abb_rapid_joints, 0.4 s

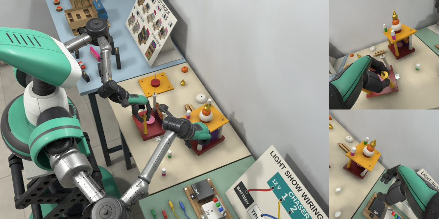R joints 101 80 -78 116 -100 70 -152, 506 -299 223, -1 0 -100, 98 18 -1, 31, tips 15 23 124, 23 70 126, 6 70 125, -10 40 66, -21 39 60. L joints 101 26 -95 131 46 -89 122, 394 -54 136, 8 -29 -95, -99 -17 -3, 7, tips 16 -34 124, 24 -56 126, 6 -55 125, -10 -43 56, -22 -42 51. Torso joints 218. Base. Camera 126 -907 1265, 25 59 -77, 92 -39 0
T_ROB_R: MoveAbsJ [100.8,79.7,-77.7,116.2,-100.1,69.8,-151.9], vmax, fine, tool0;
T_ROB_R: g_MoveTo 31.4;
T_ROB_R: Set_thumb [14.6,23.4,124.2];
T_ROB_R: Set_index [23.3,69.6,125.7];
T_ROB_R: Set_middle [6.4,70.0,125.5];
T_ROB_R: Set_ring [-9.8,40.1,66.0];
T_ROB_R: Set_little [-21.2,38.9,59.5];
T_ROB_L: MoveAbsJ [100.8,26.1,-95.4,131.1,46.4,-88.9,122.5], vmax, fine, tool0;
T_ROB_L: g_MoveTo 6.8;
T_ROB_L: Set_thumb [16.1,-33.7,124.1];
T_ROB_L: Set_index [24.4,-55.8,125.5];
T_ROB_L: Set_middle [6.5,-55.2,125.4];
T_ROB_L: Set_ring [-10.4,-42.6,55.9];
T_ROB_L: Set_little [-21.9,-41.8,50.8];
Set_torso [218.4];
Set_base [0.0,0.0,0.0];

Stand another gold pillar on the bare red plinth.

T_ROB_R: Set_thumb [14.7,23.8,124.2];
T_ROB_R: Set_middle [6.3,70.2,125.5];
T_ROB_R: Set_ring [-9.9,40.2,65.7];
T_ROB_R: Set_little [-21.3,39.4,59.2];
T_ROB_L: MoveAbsJ [100.2,26.0,-96.1,130.9,45.4,-88.7,122.8], vmax, fine, tool0;
T_ROB_L: g_MoveTo 0.0;
T_ROB_L: Set_thumb [16.9,-40.8,122.0];
T_ROB_L: Set_index [23.3,-51.6,124.4];
T_ROB_L: Set_middle [5.6,-50.3,123.4];
T_ROB_L: Set_ring [-10.7,-42.9,55.8];
T_ROB_L: Set_little [-21.5,-41.7,50.7];
Set_base [-0.1,0.1,0.0];
